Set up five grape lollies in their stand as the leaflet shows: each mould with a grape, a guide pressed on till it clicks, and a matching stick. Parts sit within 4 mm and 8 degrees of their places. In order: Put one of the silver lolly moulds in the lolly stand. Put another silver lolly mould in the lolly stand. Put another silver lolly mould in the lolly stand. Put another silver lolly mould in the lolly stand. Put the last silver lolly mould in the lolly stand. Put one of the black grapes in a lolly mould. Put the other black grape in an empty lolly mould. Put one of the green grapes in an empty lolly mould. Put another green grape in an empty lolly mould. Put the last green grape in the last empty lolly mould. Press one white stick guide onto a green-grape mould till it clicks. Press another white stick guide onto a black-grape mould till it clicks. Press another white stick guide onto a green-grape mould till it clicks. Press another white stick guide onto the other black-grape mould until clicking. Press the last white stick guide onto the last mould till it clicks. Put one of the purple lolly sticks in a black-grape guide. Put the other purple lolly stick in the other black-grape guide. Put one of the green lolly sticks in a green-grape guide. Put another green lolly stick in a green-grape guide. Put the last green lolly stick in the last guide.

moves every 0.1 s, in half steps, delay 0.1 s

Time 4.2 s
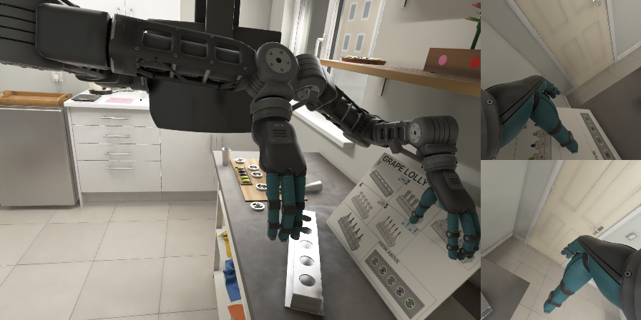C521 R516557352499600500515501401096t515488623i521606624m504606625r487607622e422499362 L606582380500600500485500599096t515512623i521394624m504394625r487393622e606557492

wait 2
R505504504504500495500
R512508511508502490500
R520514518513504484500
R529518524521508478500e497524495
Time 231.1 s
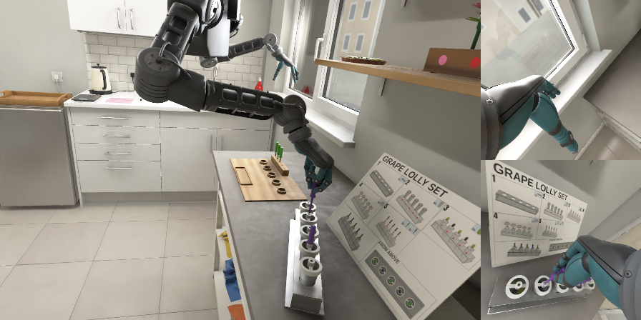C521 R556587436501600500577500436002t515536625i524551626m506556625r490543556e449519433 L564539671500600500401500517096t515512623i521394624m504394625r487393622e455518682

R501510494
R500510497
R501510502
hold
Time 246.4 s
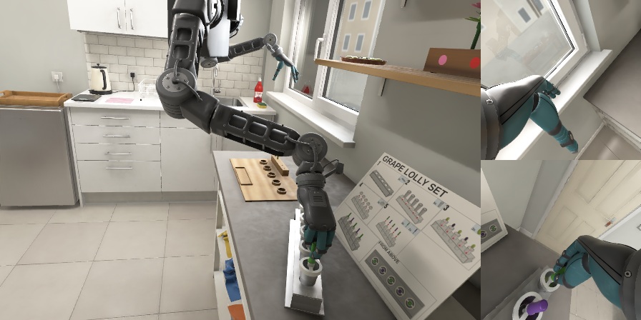C521 R546601385498600497510497401007t515535624i524553625m506559625r490543556e460530440 L564539671500600500401500517096t515512623i521394624m504394625r487393622e455518682

R500494500t500486500i501516500m500515500r500498504
R500478500t500489500i500516500m500511500r500499505
R499462506500498500500i500513500r500499505
R500448524500492500500r500499506
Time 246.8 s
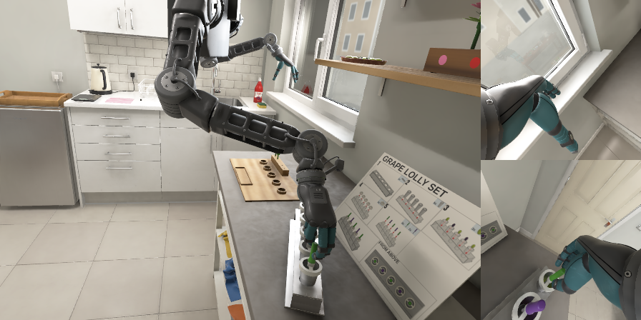C521 R546598386498600497510497401032t515523624i524569625m506572625r490542560e460529440 L564539671500600500401500517096t515512623i521394624m504394625r487393622e455518682

R502446548501486502500i500502500e467478484
R502464577501476502500r500499503e463480489
R504484600503470500500e462490498
R504498614503466500500r500500501e463496504
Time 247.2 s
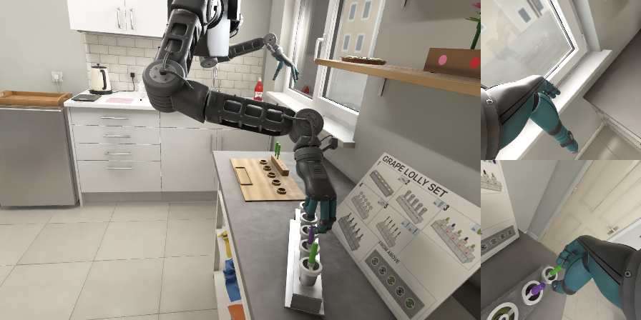C521 R546588401498600497526498403035t515522624i524572625m506572625r490540565e451525437 L564539671500600500401500517096t515512623i521394624m504394625r487393622e455518682

R506500616503466500500e471498503
R506500616501466502500e476498504
R504502617501466502500
R504502617503464500500
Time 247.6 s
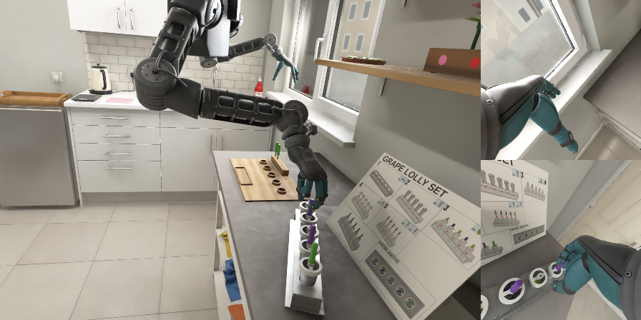C521 R547588422498600497546498411035t515522624i524572625m506572625r490540566e447525438 L564539671500600500401500517096t515512623i521394624m504394625r487393622e455518682

R504502617503464500500
R504502614503466500500e497508507
R506504616503466500500e503510508
R504504614503466500500e508514511
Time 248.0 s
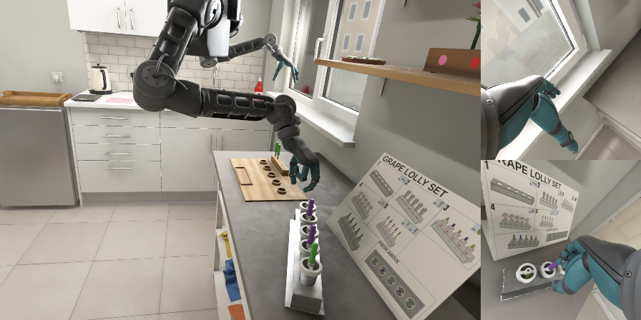C521 R548589450499600498569500428035t515522624i524572625m506572625r490540566e445527440 L564539671500600500401500517096t515512623i521394624m504394625r487393622e455518682

R504504617500464500500e510520518
R506506616500464500500e514524520
R506506616503466500500e516526523
R504506614503466500500e520528525
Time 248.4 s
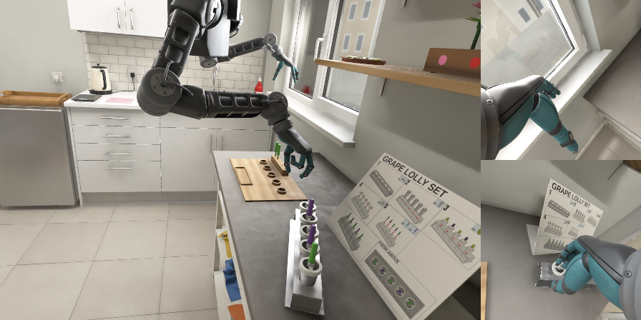C521 R549590475499600498585500448035t515522624i524572625m506572625r490540566e448532444 L564539671500600500401500517096t515512623i521394624m504394625r487393622e455518682

R503506615503466500500
R504506617501466502500
R506504616500464500500
R506504616502464499500
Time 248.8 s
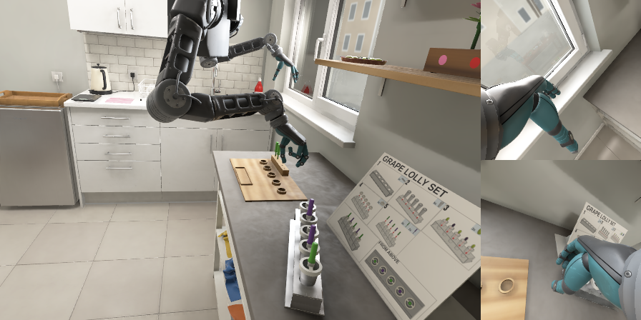C521 R550591496499600499595501468035t515522624i524572625m506572625r490540566e452537450 L564539671500600500401500517096t515512623i521394624m504394625r487393622e455518682

R503506615503466500500
R504506617503466500500e538526540
R504506617502466499500e542524539
R504504614502464499500
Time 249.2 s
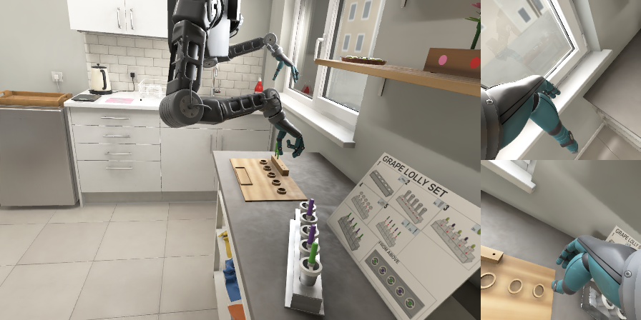C521 R551592524499600499600500496035t515522624i524572625m506572625r490540566e461545461 L564539671500600500401500517096t515512623i521394624m504394625r487393622e455518682

R504504614501464502500
R506504616501466502500
R504506617502466499500
R503506615502466499500
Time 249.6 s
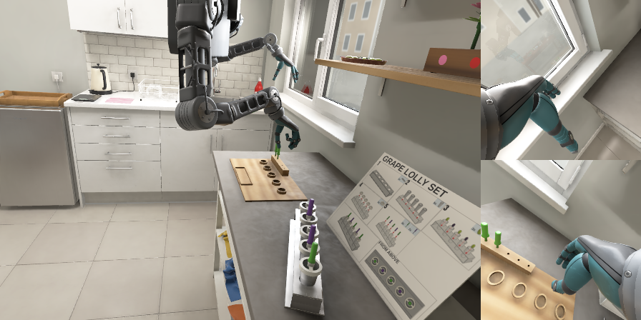C521 R552593548500600499598501522035t515522624i524572625m506572625r490540566e470550472 L564539671500600500401500517096t515512623i521394624m504394625r487393622e455518682

R503504615503464500500
R506504616503464500500e557504557
R504504614502466499500e556500559
R505506604500470500500e549498559
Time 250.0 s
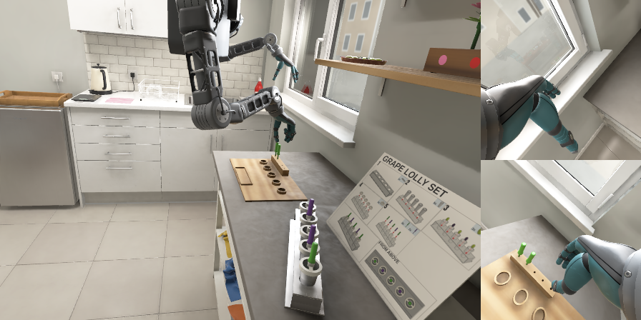C521 R552594570500600500590500543035t515522624i524572625m506572625r490540566e478551482 L564539671500600500401500517096t515512623i521394624m504394625r487393622e455518682

R503510591500474500500e540496553
R503520559502482499500
R501526529502490499500
R499518508
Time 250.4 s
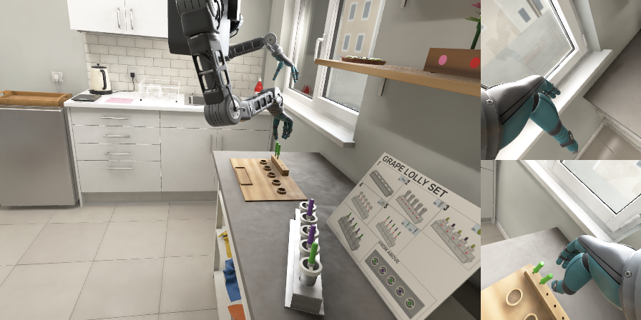C521 R553597586500600500582500557035t515522624i524572625m506572625r490540566e487550493 L564539671500600500401500517096t515512623i521394624m504394625r487393622e455518682

R500506503
hold
hold
hold
R500508500t500504500i500495500m500495500
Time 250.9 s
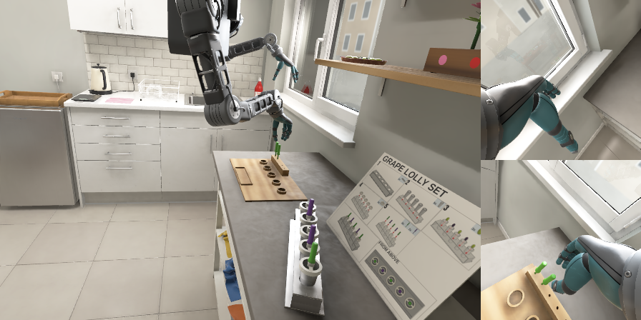C521 R553598587500600500582500558035t515522624i524572625m506572625r490540566e487550493 L564539671500600500401500517096t515512623i521394624m504394625r487393622e455518682

R503518500
R501532502t500504500i500495500m500495500
R501540502t500504500i500495500m500495500
R500542500i500495500m500495500
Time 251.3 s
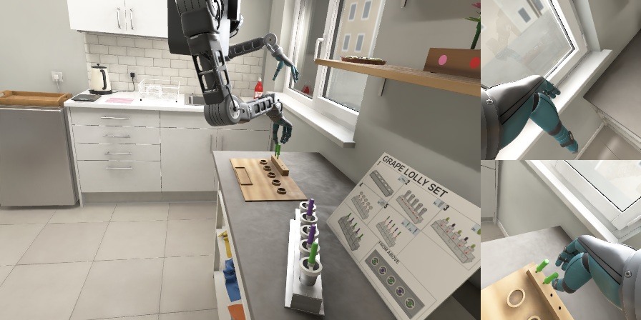C521 R553604587500600500582500558024t515527624i524566625m506566625r490540566e487551494 L564539671500600500401500517096t515512623i521394624m504394625r487393622e455518682

R502538499t500503500i500495500m500495500
R502530499t500504500i500495500m500495500
R500520500t500504500i500495500m500495500
R498510501t500504500i500495500m500495500
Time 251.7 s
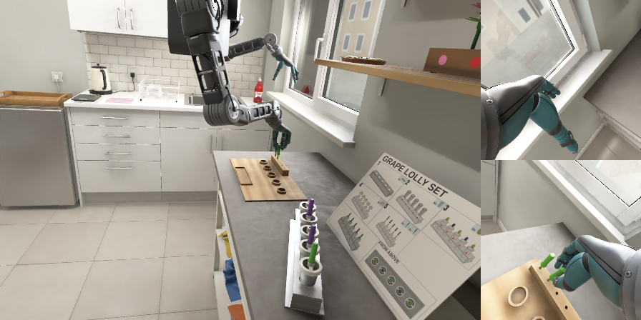C521 R553611587500600500582500558014t515531624i524560625m506560625r490540566e486551495 L564539671500600500401500517096t515512623i521394624m504394625r487393622e455518682

Rt500504500i500495500m500495500
Rt500504500i500495500m500495500
Rt500499500i500494500m500499500
Rt500503499i499499499m500498499
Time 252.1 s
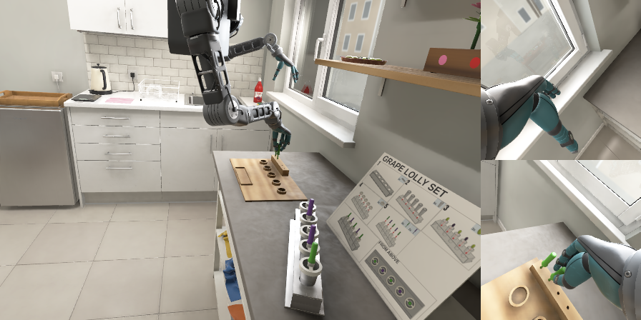C521 R553611587500600500582499558006t515533625i524554626m506555626r490540566e486551496 L564539671500600500401500517096t515512623i521394624m504394625r487393622e455518682

Rt501509497i499498498m500496497r500500498
R500498500t501508498i499500499m500497498r500500497
R500482500i499498499r500500497
R502462499m500496498r500500497
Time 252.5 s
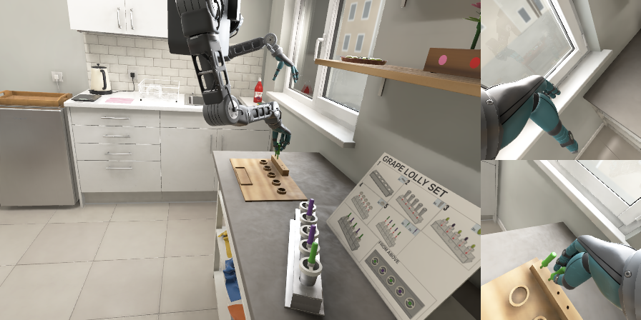C521 R553611587500600500582500558005t516535624i524554625m506555625r490540564e486551496 L564539671500600500401500517096t515512623i521394624m504394625r487393622e455518682

R501442494t500506499r500500497
R501434487500502500500r500500497
R500444466500510500500
R499462440498516501500m499496499r500501498e486500459
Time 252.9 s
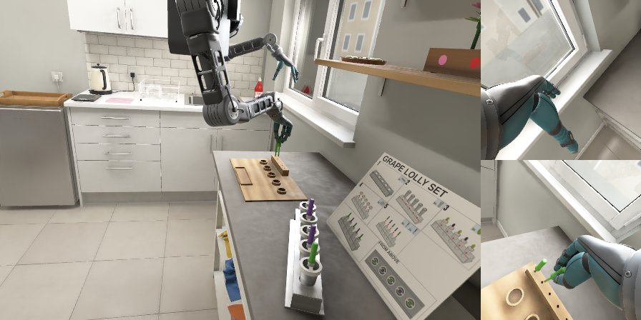C521 R553598584501600501583499555005t515534625i523554625m507555625r490540560e485551492 L564539671500600500401500517096t515512623i521394624m504394625r487393622e455518682

R498476413498522501500e474500442
R501480397500528500500t500508497i500497499m499495498e462498436
R499482391500530500500t500509497i499496499r500501498e457496435
R498480389500530500500
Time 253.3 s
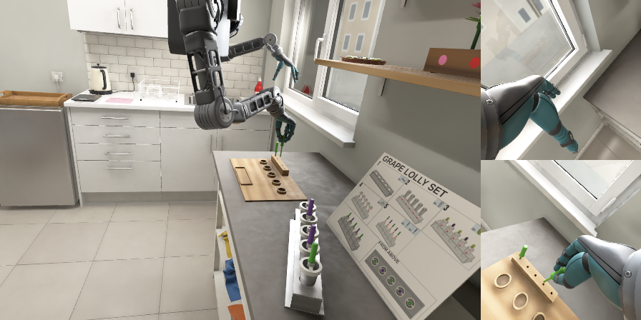C521 R553594566500600500591500541005t515535624i524554625m506555626r490541558e481551482 L564539671500600500401500517096t515512623i521394624m504394625r487393622e455518682

R501480390500530500500r500501498
R501480390498530501500
R499480391498530501500r500501499
R499480391500530500500
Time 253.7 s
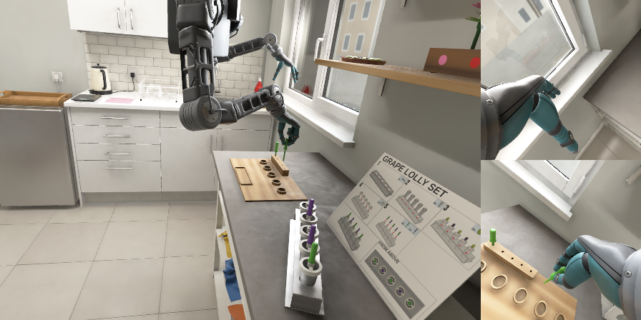C521 R553589543500600500598500521004t515535624i523554625m506555626r490543556e471548469 L564539671500600500401500517096t515512623i521394624m504394625r487393622e455518682

R499482391500528500500e467474443
R501482390498528501500t500507498e470470443
R501480390497530500500t499505498i500497499m500496498r500500501e469468449
R499480391500530500500r500499501
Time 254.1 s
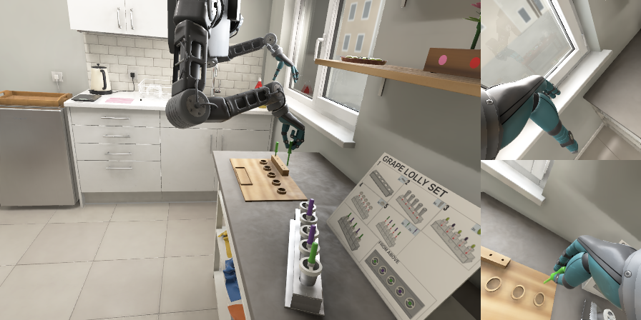C521 R553585519500600500600500499004t515535624i523554625m506555626r490543556e464543457 L564539671500600500401500517096t515512623i521394624m504394625r487393622e455518682

R499480391500530500500t499506498
R501480390500530500500i499499499r500499501
R499480391498530501500
R499480391498530501500
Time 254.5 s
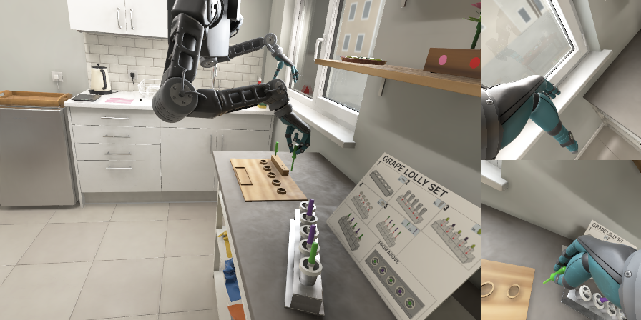C521 R553580493500600501597501475005t514534624i523554625m506555626r490542557e455534445 L564539671500600500401500517096t515512623i521394624m504394625r487393622e455518682

R501480390499530498500e478458459
R501480390499530498500
R500480388498530501500
R499480391498530501500
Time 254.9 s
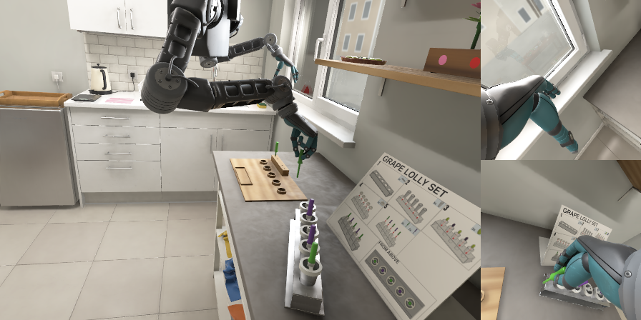C521 R553576470500600500589500454005t514534624i523554625m506555626r490542557e450525437 L564539671500600500401500517096t515512623i521394624m504394625r487393622e455518682

R499480391500528500500
R499480391500528500500e487462475
R501480390500530500500e491466477
R501482390497530500500t500507499i500497500m500495498r500501500
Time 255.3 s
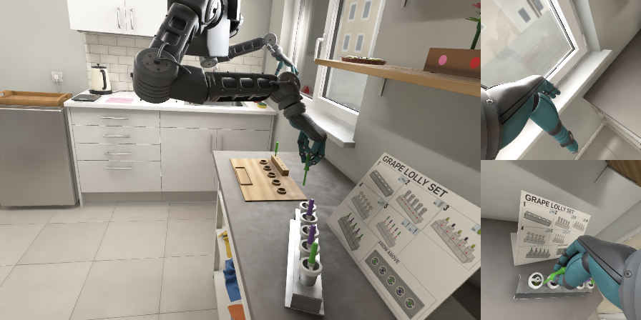C521 R553572446500600501577501437005t514534624i523554625m506555626r490542557e447518432 L564539671500600500401500517096t515512623i521394624m504394625r487393622e455518682

R499500394498528501500t500508498
R498520399500528500500r500501499
R498540411500526500500
R500550424497520500500m500494497
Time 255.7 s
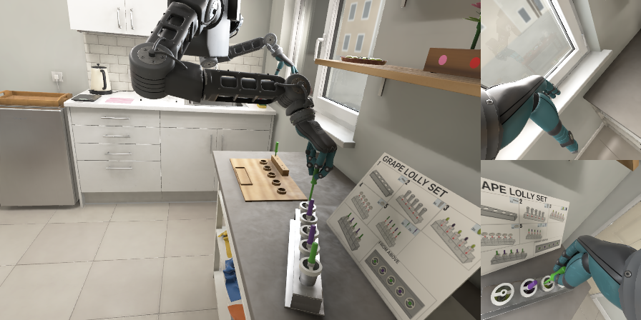C521 R553575425500600501563501422004t515535624i524554626m506555626r490543557e447517432 L564539671500600500401500517096t515512623i521394624m504394625r487393622e455518682

R501548453497512500500t501508498
R501536477499506498500e506510505
R498522494500502500500i499497498
R500506497
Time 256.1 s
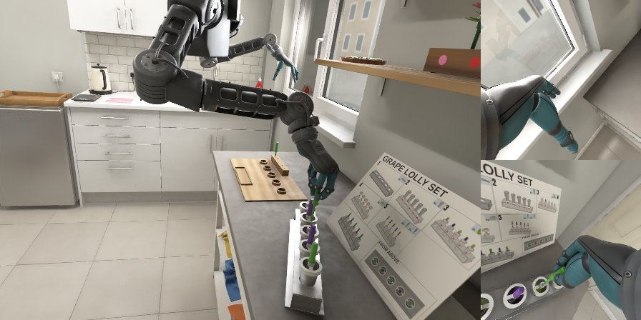C521 R553583418500600500558500419004t515535624i524554626m507555626r490543556e448520433 L564539671500600500401500517096t515512623i521394624m504394625r487393622e455518682

hold
Rt500506498i500499500m499495498
hold
Rr500499501
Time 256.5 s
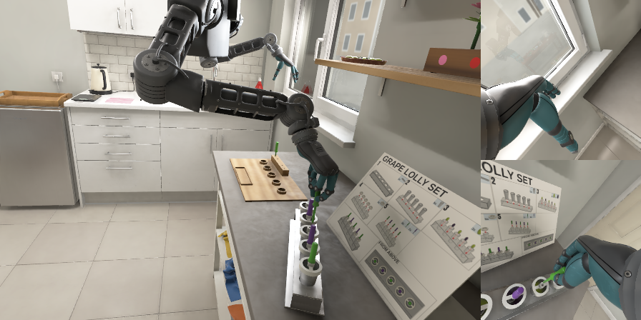C521 R553583418500600500558500419005t515535624i524554625m506555626r490543556e448520433 L564539671500600500401500517096t515512623i521394624m504394625r487393622e455518682

hold
hold
R500504503498500501500
R497508507497500502500i499498499
R497510507497500502500t500507498
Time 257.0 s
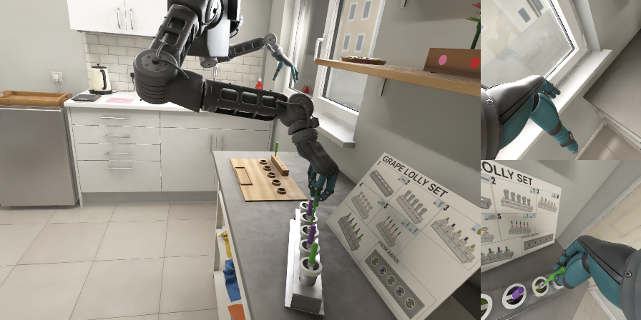C521 R553584419499600499558500419005t515535624i524554626m506555626r490542557e448520434 L564539671500600500401500517096t515512623i521394624m504394625r487393622e455518682

R499508506497500502500
R500506500
R499506498
R499506498
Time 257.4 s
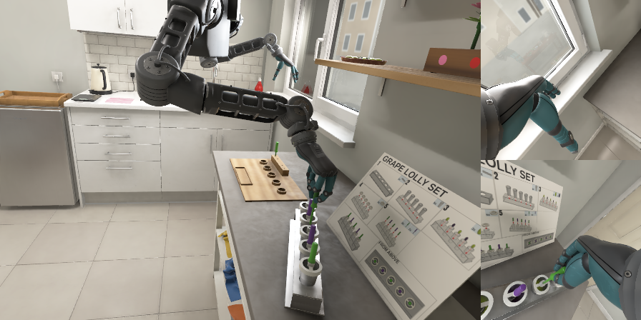C521 R553585419498600497558499419005t515535624i524554625m506555626r490542557e449521434 L564539671500600500401500517096t515512623i521394624m504394625r487393622e455518682

hold
hold
hold
R502502499
R500506497
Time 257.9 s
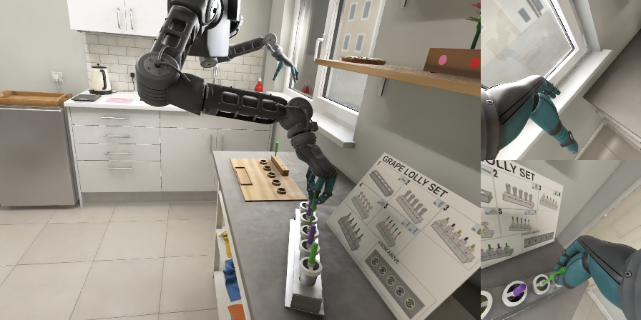C521 R552586419498600497558499419005t515535624i524554625m506555626r490542557e449521434 L564539671500600500401500517096t515512623i521394624m504394625r487393622e455518682

R502508496
R499510496
R500510497
R500510500
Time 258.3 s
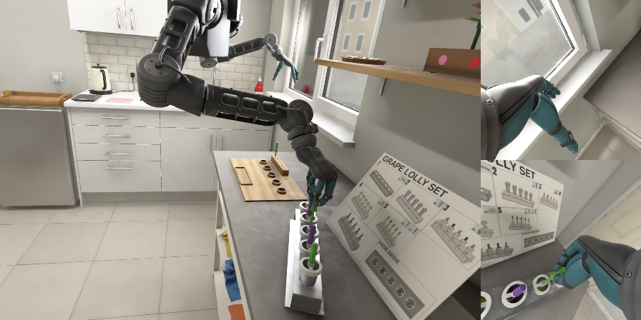C521 R553588418498600497558499419005t515535624i524554625m506555626r490542557e449522435 L564539671500600500401500517096t515512623i521394624m504394625r487393622e455518682

R501506502
hold
hold
R498514501
